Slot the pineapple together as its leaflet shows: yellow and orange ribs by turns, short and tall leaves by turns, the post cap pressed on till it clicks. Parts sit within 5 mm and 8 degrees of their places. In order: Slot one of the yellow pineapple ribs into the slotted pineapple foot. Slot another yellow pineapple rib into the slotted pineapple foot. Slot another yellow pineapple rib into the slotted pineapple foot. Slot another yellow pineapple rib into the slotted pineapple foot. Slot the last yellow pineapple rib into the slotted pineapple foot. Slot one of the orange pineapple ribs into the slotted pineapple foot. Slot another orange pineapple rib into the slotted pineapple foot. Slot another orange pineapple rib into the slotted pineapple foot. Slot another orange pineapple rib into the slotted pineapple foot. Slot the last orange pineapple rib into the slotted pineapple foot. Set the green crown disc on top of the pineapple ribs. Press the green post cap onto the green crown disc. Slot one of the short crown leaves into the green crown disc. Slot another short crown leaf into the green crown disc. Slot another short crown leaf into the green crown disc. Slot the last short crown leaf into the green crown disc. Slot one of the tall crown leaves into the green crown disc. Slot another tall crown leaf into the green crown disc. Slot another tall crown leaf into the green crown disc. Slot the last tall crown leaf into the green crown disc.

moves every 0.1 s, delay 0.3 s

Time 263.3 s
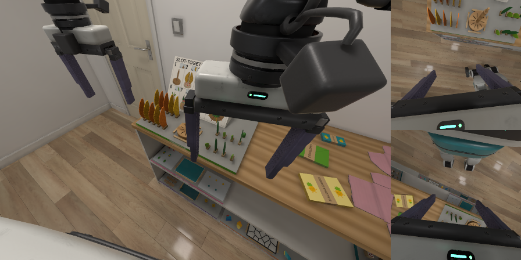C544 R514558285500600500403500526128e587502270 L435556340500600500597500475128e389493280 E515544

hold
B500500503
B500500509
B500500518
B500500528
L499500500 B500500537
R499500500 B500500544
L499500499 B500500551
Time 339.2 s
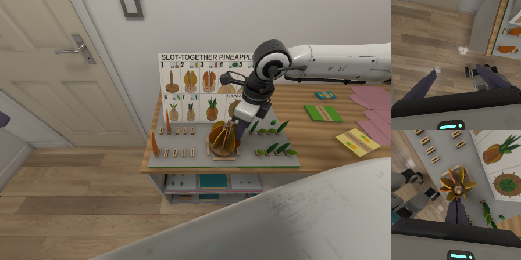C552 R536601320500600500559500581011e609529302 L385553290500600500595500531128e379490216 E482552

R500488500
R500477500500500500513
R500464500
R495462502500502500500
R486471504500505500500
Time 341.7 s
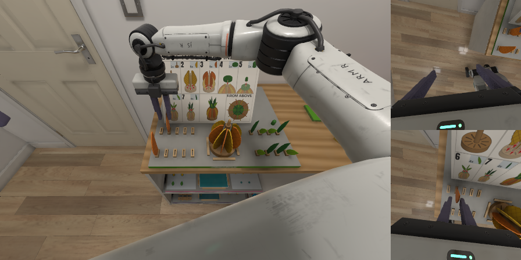C552 R468603343500600500600500500025e539527320 L385553290500600500595500530128e379490216 E482552

hold
hold
hold
hold
R500500500500500500475
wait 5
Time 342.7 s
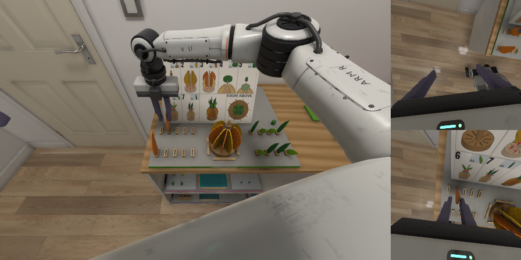C552 R468603343500600500600500500019e539528320 L385553290500600500595500531128e379490216 E482552

R500495500
R500487500
R500473500
R501458500
R507447499500494499500
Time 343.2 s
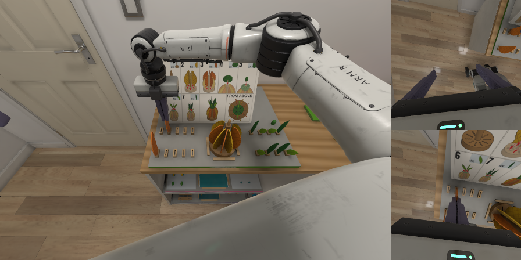C552 R468602343500600500600500500002e539526320 L385553290500600500595500531128e379490216 E482552

R517442497500483499500
R531444495499471500500
R546450494499459500500
R554463492499451499500
R556479491500448499500
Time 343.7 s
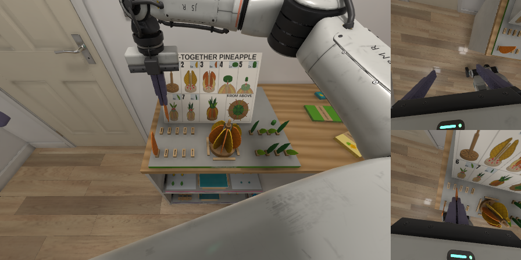C552 R473575342500600501598500519002e547513318 L385553290500600500595500530128e379490216 E482552

R556492491499447499500
R556498492499447499500
R556500492499447499500e550506488
R557501492499447499500e552501481
R554501492499450499500e546506481
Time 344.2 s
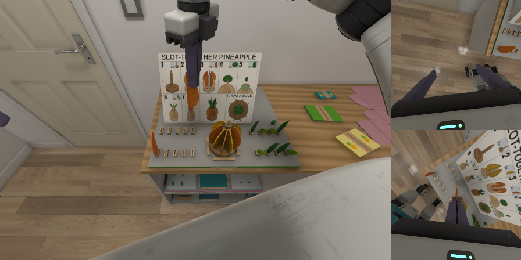C552 R503561338499600501541500591002e576513316 L385553290500600500595500530128e379490216 E482552

R548502492499455499500e539511482
R537503494499465499500
R521503497499480499500
R509511499500491499500
R503524500
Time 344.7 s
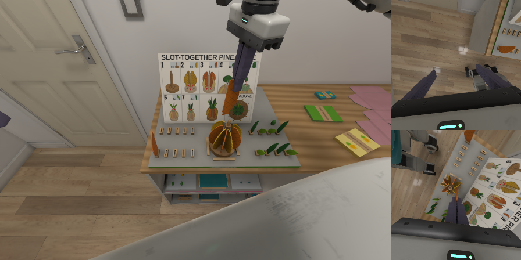C552 R531561334499600500452499588002e600517306 L385553290500600500595500531128e378490216 E482552

R501537500
R500547500
R499551500
R500550500
R500541500
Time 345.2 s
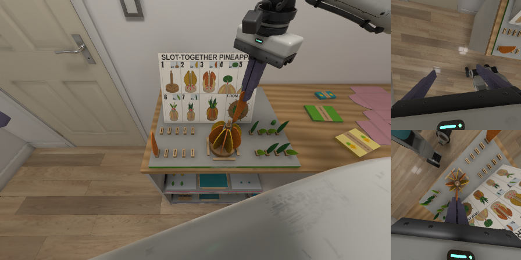C552 R536574333500600500441500581002e604524305 L385553290500600500595500531128e379490216 E482552

R500528500e502507499
R500515500e501500499
R500505500
hold
hold
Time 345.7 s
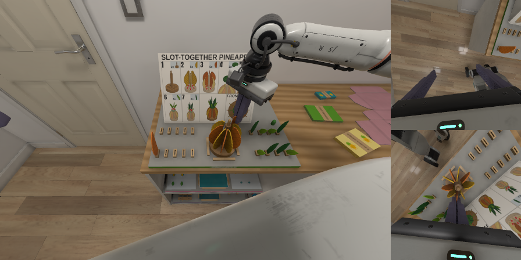C552 R536596333500600500441500581002e605530305 L385553290500600500595500530128e379490216 E482552

R500500500
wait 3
R500501500
R500503500
R500504500
R500504500
R500504500
